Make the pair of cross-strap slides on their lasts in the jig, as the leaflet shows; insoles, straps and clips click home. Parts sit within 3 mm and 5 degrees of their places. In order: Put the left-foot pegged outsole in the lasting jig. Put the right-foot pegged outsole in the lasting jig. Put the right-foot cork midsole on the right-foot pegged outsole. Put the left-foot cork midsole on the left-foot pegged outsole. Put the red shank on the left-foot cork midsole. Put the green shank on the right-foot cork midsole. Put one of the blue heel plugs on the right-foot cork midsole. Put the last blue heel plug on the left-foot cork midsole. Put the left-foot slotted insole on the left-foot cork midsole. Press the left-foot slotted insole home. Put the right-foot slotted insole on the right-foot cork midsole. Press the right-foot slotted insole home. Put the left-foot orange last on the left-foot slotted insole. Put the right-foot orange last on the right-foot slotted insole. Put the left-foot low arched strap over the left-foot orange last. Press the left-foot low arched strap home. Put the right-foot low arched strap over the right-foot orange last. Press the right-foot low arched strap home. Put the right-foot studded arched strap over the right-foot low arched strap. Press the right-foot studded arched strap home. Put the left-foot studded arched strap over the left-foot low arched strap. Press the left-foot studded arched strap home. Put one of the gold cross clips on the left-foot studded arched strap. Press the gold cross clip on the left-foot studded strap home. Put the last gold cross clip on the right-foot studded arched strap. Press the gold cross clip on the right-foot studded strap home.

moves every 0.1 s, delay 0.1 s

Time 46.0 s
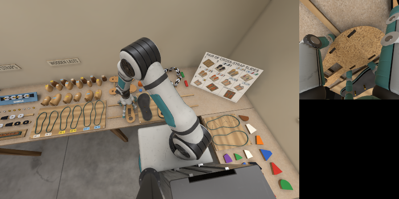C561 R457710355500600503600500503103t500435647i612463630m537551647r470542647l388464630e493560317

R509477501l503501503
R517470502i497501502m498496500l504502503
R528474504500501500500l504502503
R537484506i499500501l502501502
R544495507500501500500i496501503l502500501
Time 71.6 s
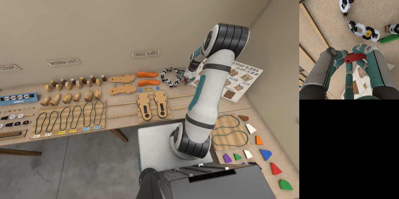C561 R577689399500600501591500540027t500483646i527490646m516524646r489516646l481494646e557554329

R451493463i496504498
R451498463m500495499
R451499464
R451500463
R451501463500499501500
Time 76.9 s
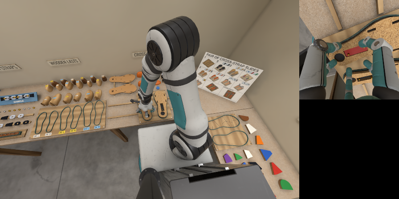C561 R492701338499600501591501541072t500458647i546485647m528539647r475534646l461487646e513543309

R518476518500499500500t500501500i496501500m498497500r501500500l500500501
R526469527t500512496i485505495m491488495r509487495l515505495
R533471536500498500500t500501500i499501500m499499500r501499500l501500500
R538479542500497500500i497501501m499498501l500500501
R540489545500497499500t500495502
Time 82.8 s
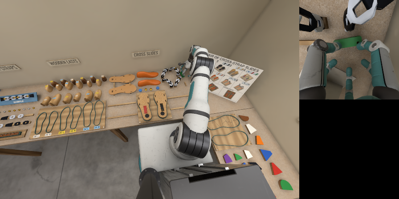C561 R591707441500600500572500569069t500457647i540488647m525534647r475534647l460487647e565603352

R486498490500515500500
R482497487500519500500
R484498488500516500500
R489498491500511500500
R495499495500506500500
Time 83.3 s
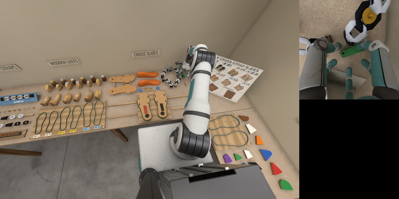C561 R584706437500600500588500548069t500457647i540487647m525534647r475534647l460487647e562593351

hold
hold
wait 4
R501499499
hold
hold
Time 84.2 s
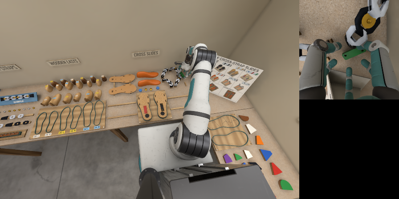C561 R583706436500600500590500543069t500457647i540487647m525534647r475534647l460487647e561592350

hold
R498501500500496500500t500504500i496501500m497496500r502497500l504502500
R497503502500492500500t500505500i495502500m496495500r503496500l505502500
R497506503500492500500t500505500i495502500l505502500
R498508502501495500500t500505500i495502500m496495500r503496500l506502500
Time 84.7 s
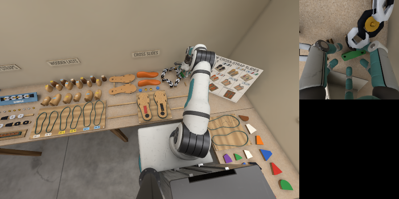C561 R582708437500600500587501550061t500461647i537488647m522531647r477532647l463488647e561593351

R498508500t500505500i495502500m496495500r503496500l506502500
R499505499500499500500t500505500i495502500m496495500r503496500l506502500
R500502499t500505500i495502500m496495500r503496500l506502500
Rt500505500i495502500m496495500r503496500l506502500
Rt500505500i499500500m500499499r503496500l501500499
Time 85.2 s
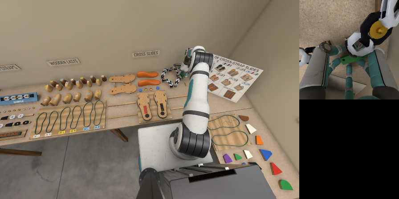C561 R581711437500600500585500553047t500469647i531490647m517525647r481526647l470490647e561596352

Rt500505500r503496500l500500499
Rt500505500r503496500
Rt500505500r503496500
Rt500505500r503496500
Rt500505500r503496500
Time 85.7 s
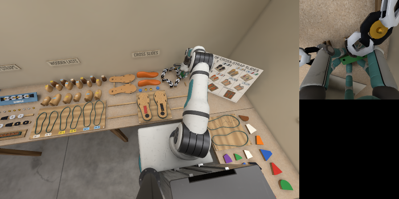C561 R581711437500600500585500553037t500476647i531490647m518525647r485521647l471490647e561596352

Rt500505500r503496500
Rt500505500r503496500
Rt500505500r503495500
Rr500499500
Rt500503498i494503498m497495499r503495497l505502499
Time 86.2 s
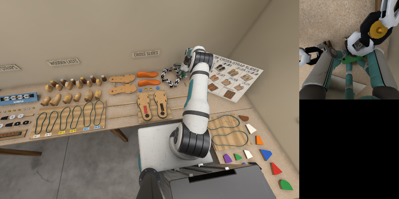C561 R582711437500600500585500553030t500483647i531490647m518525647r488517648l471490647e561596352

Rt500504497i492503497m496494498r504494496l506502498
Rr505493496l506502498
Ri496502498r504494496
Rt500503498i499502499m499496498r503495497l502501499
Rr502495497
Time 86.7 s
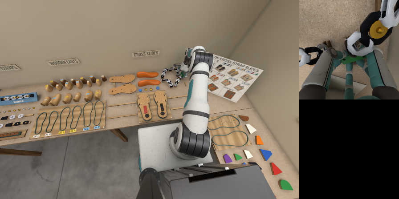C561 R581711437500600500585500553027t500483646i527490646m516524646r489516647l473491646e561596352

Ri499503500m500497499
R500497499500501500500t500503499
R502494499500502500500
R504490500500504500500
R505487500500506500500
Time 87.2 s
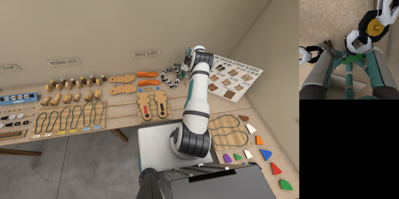C561 R582710437500600500586500551028t500483646i528490647m516524646r489517646l473491646e561596351

R504485499
R501483498
R497474493i499504499m500496499r501494498
R492464487
R486460477500501500500
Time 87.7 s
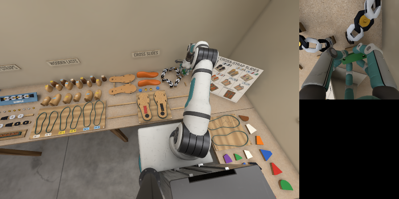C561 R582699436500600500588500547028t500483646i528490646m516524646r489516646l473491646e561589349

R481464468
R476474460500501500500
R472485454r502494497l503502499
R471494451499502500500l502502499
R471498451
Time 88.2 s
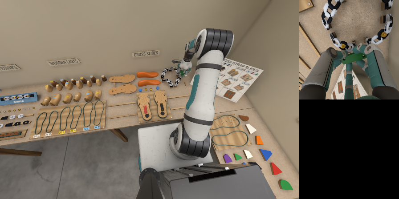C561 R570685416500600501589500546028t500483646i528490646m516524646r488516647l473491646e555563337

R471499451499502500500t500504498i498504499m500495498r502493497l503502499
R470499451t500503498i499504499r501494497l502502499
R470501451499502501500i499503499
R471502451499503501500m501496499r501494498
R471506451
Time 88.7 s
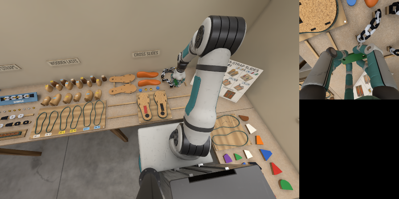C561 R553685390500600500591500542028t500483646i528490646m516524646r488516646l473491646e547548324

R471511451499502501500
R471516451
R471521451500502500500
R471523452
R473524454
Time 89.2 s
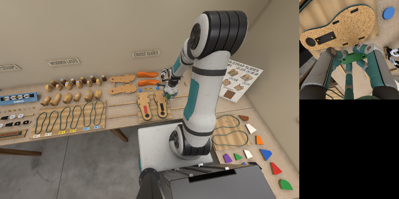C561 R537694363500600500592500538028t500483646i528490646m516524646r488516647l473491646e540541316

R477520460499501501500
R482516467m500495499r502493497l503502499
R488510477t499504498i498504499r502492496l504502498
R493506486t499503499i499503500m501496499r502494497l502502499
R497502494
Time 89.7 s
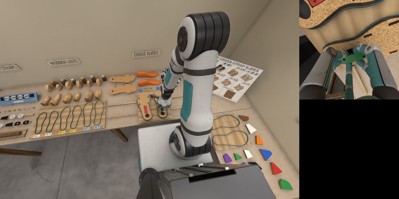C561 R526703346500600499593501538028t500483646i528490646m516524646r488516646l473491646e532543317

hold
hold
hold
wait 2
R502500499
hold
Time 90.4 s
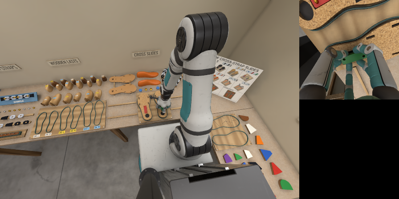C561 R525704346499600499593501537028t500483646i528490647m516524646r489516646l473492646e531543318

hold
R501499500m500496499r501494498l502501500
hold
R501500499500500501500
R502501499500501502500
R502502499501501503500
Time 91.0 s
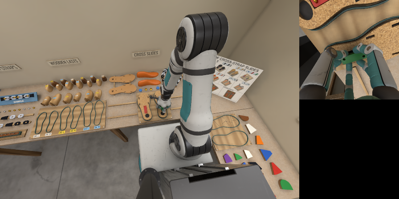C561 R526704346499600499593502538028t500483646i528490647m516524646r488516647l473491646e532544318

R501503499
R501503499500500500500
R501503500
R501502499
hold
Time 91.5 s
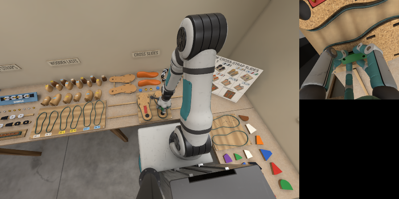C561 R526706346497600499593503537028t500483646i528490647m516524646r488516647l473491646e532545320

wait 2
Rm500497499r501495498l502500499
R501499499t500501500i499501500m500499500r500498500l501500500
Rt500499500i501500500m500501500r499500500l499500500
Rm501501500r499501500
R501499499t500499500i502500500l499500500
R501498499t500499500m502501500r499501500l498500500
R501495499t500497500i504499500m503502500r498503500l497499500
